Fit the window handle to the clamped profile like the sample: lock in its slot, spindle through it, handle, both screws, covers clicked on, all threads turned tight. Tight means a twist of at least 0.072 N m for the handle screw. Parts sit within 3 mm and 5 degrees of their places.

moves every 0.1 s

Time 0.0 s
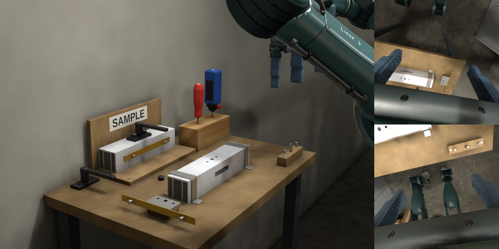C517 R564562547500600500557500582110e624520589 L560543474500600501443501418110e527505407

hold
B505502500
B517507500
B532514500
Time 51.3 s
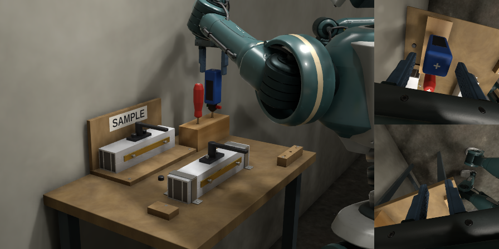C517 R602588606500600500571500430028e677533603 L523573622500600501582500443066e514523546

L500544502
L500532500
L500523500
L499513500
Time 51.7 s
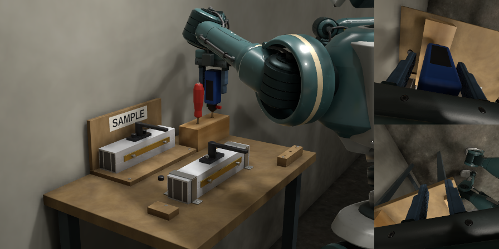C517 R602588606500600500571500430028e677533603 L523585622501600501583500444066e511529547

hold
L500500500
hold
L500500500500500500460
L500500500500500500460
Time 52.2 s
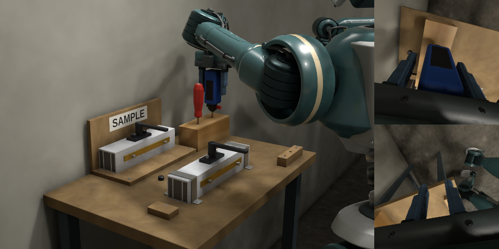C517 R602588606500600500571500430028e677533603 L523586622501600501583500444060e511529547

L500500500500500500460
L500500500500500500460
L500500500500500500460
L500500500500500500490
L500498500500500500490
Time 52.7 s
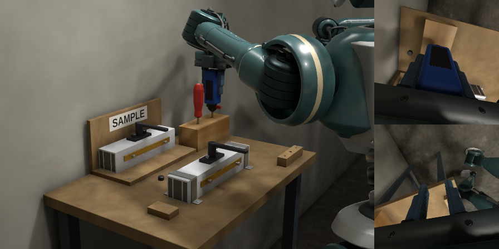C517 R602588606500600500571500430028e677533603 L523586622501600501583500444042e511529547

L500492500500500500490
L500482500
L500468500
L500456500
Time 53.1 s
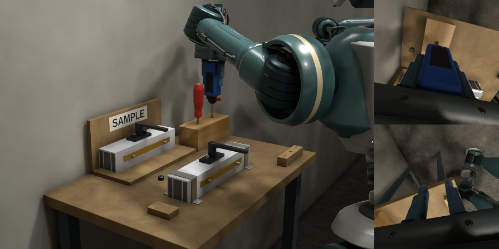C517 R602588606500600500571500430028e677533603 L523577622501600501583500444042e512527547

L499452500500501500500
L496454500501504501500
L488469500501511501500
L480486500502520501500
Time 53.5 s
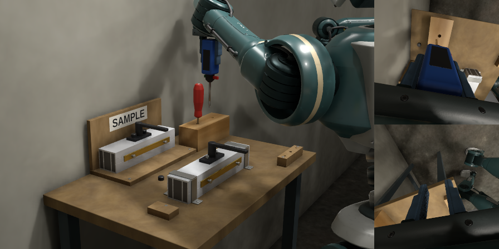C517 R602588606500600500571500430028e677533603 L519561622500600502576502435042e516521547

L472507498502528502500
L467521496503534503500
L466528490502536504500
L469528484502536504500
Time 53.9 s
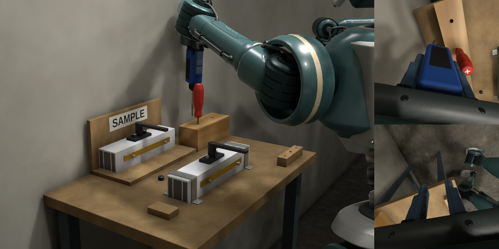C517 R602588606500600500571500430028e677533603 L508568620497600506543507410042e506523542

L474529481502534504500
L479529482502529503500
L487526487501519502500
L493519493500509501500
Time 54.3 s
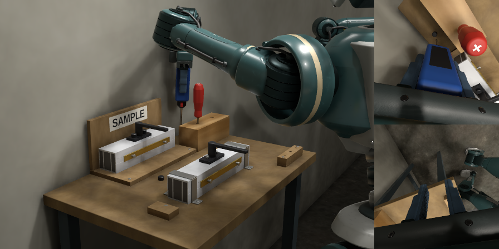C517 R602588606500600500571500430028e677533603 L498582613496599511502511401042e494528532

L498509498
L500502500500501500500
hold
L500499500500500500500
hold
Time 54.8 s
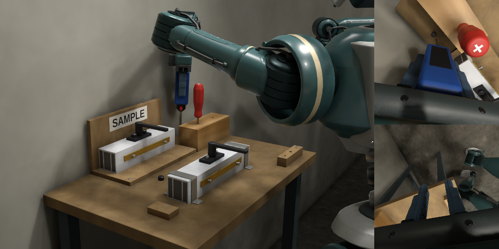C517 R602588606500600500571500430028e677533603 L498583613496599511500511401042e493529532

L500503501e502498502
L501506502
L502506503499500500500
L503505504
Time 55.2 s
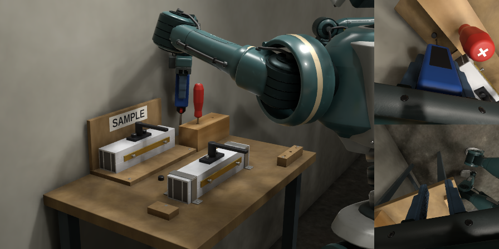C517 R602588606500600500571500430028e677533603 L498586614496599510501510401042e494529533

L505503506
L506500507
L506499508
L506498508
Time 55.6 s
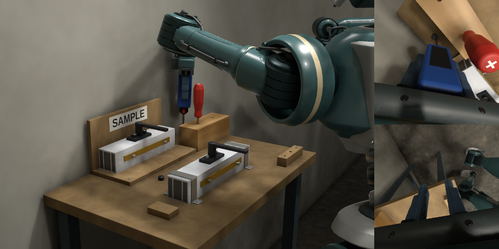C517 R602588606500600500571500430028e677533603 L500587616496599510501510400042e496530536

L506499508500500499500
L506499508
L506499508
L505498507
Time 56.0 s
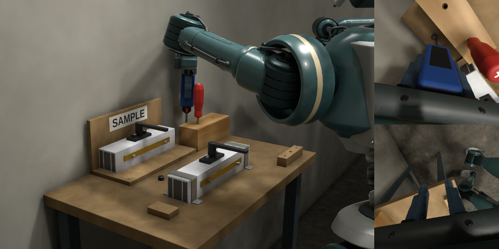C517 R602588606500600500571500430028e677533603 L502587620497600509501509400042e500531539

L503498504
hold
L500499500
hold
L500499500
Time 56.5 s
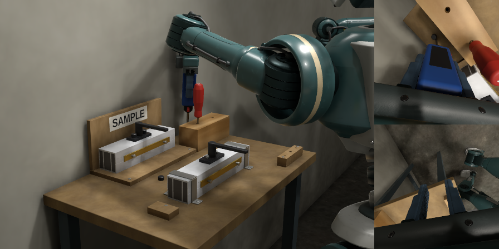C517 R602588606500600500571500430028e677533603 L504587621497599510501510400042e501531540

L500499501502500499500
L501499502503500498500
L503500503505500496500
L505500505506500495500
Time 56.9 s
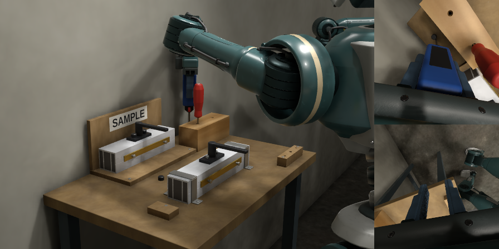C517 R602588606500600500571500430028e677533603 L504587622501599515501515401042e499532539

L504500505506500495500
L504500505505500496500
L503500503503500497500
hold
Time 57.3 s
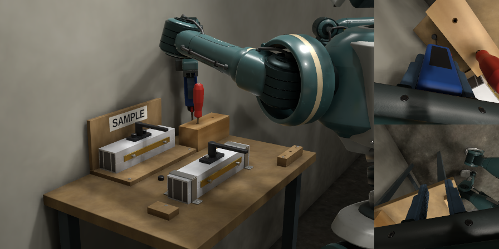C517 R602588606500600500571500430028e677533603 L506587624506598521502520402042e497533537

L500498500501500500500
hold
hold
L500492500
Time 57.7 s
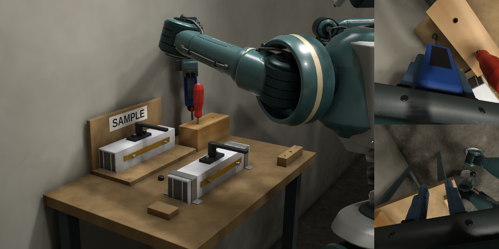C517 R602588606500600500571500430028e677533603 L505587624505598521502521402042e496533537

L501482500
L502465499
L505453496499500500500
L511443492499498500500
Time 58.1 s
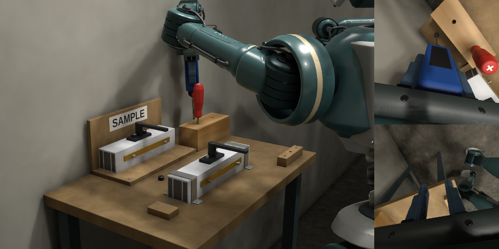C517 R602588606500600500571500430028e677533603 L507572623506598521502520402042e498528537

L520443486498496500500
L532452478497494500500
L543466470495493500500e503473488
L549479465494491500500e502476487
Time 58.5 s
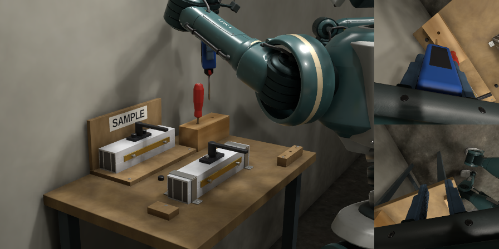C517 R602588606500600500571500430028e677533603 L521554613504599516511515402042e500516533

L551487463494490500500e503479489
L552491463494490500500e505482491
L552491462494491500500e508483494
L553491462494491500500e512483496
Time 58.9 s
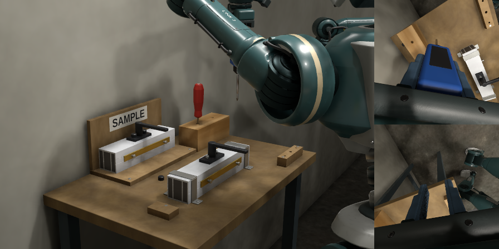C517 R602588606500600499571500430028e677533603 L543550597502600508524507403042e502508529

L552493463495490500500e514483498
L547502467495491501500e514487501
L539511473496493501500e511492503
L525517483497496500500e506498504
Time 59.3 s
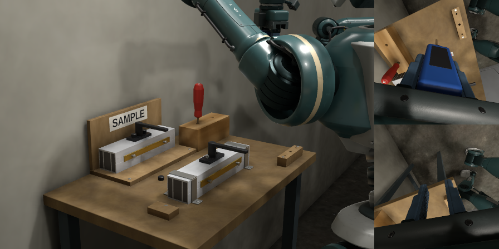C517 R602588606500600500571500430028e677533603 L561553585500600502535502406042e508503529

L511516492
L503510498499499499500
hold
hold
hold
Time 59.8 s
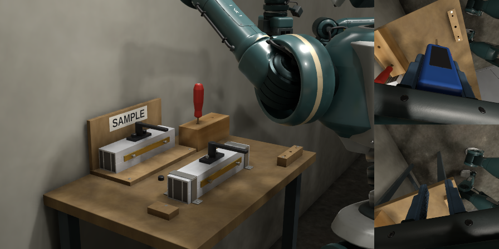C517 R602588606500600500571500430028e677533603 L562556584500600501536501407042e508503530

B500500501
B500500507
B500500519
B499500533
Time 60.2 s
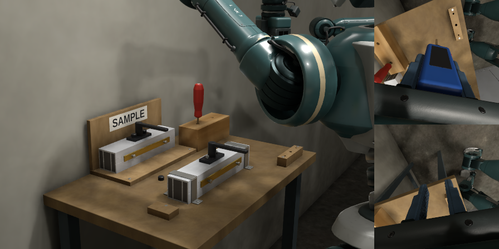C517 R599588606500600500573500432028e675533604 L559556582500600501539501408042e507503528

B499501546
B499501558
B499501567
B499501573
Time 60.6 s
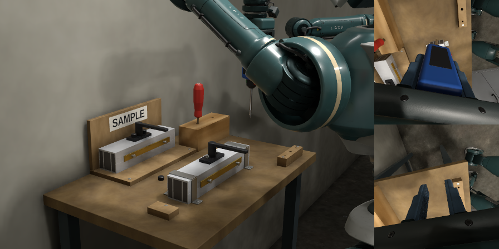C517 R579588602500600500584500446028e656533613 L545556572500600501555501416042e503503512

B499501577
B499501578
B499500577
B499500573
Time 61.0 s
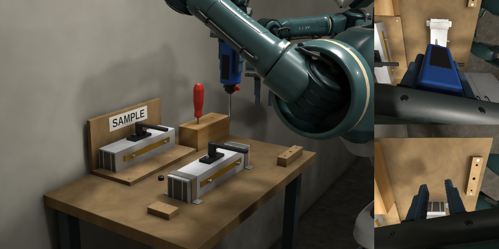C517 R556588593500600500594499466028e629533621 L529556556500600501572501431042e502503488

B499500566
B500501556
B500501545
B500501532
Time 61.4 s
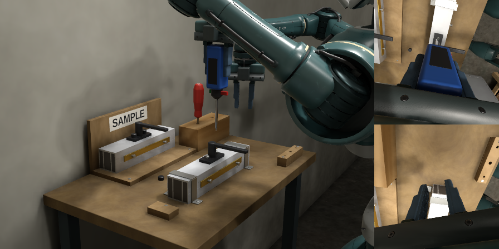C517 R542588585500600500598499479028e607533622 L521556544500600501581501441042e504503470

B499500518
hold
hold
hold
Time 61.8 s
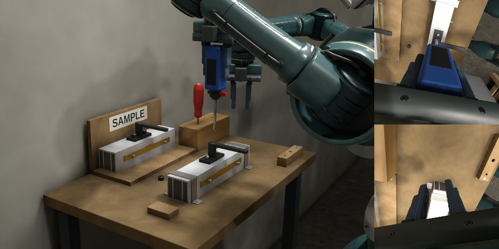C517 R540588583500600500598500482028e603533622 L520556541500600501583501444042e505503467

hold
hold
hold
R498500506500496500500 L503508499
R494501515501491501500 L506517498
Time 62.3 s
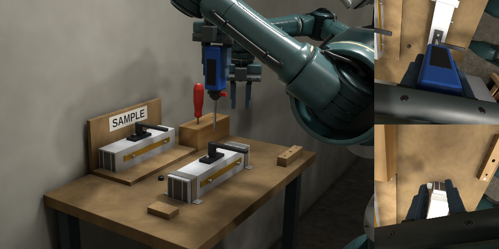C517 R540588583500600500599500484028e603533622 L520557541500600501583501444042e505504467

R488502528501484501500 L505522498500501499500
R483503539501477501500 L503520499
R479504548502472501500 L501513500
R477505551503469502500
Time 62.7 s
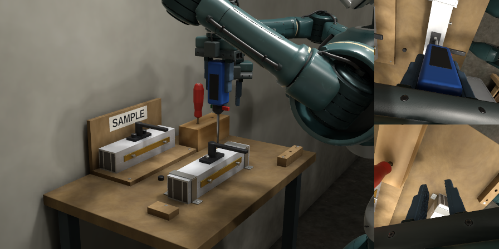C517 R533589598499600501599501514028e604536623 L521566541501600501582500443042e503507467

R473504550503468502500 L501499500
R470504548503468501500
R466504546503468501500
R464507544504468501500e471502489
